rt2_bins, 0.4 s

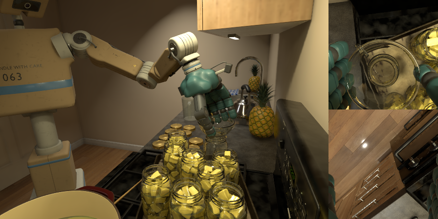R 662 -241 193, 0 0 -100, 0 100 0, 156, tips 0 -96 181, 43 93 184, 14 93 184, -14 93 184, -43 93 184. L 606 596 213, 29 26 -92, 63 -78 -2, 103, tips 0 65 180, 43 -63 183, 14 -63 183, -14 -63 183, -43 -63 183. Camera 1123 218 447, -89 35 -28, 38 92 -6

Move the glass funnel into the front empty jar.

0 128 128 128 128 128 128 0 128 128 128 128 128 128 128 128 128 128 128 128 128 128 128 128 128 127 128 128 128 86 128 134 127 128 124 128 128 126 128 128 126 128 128 124 128
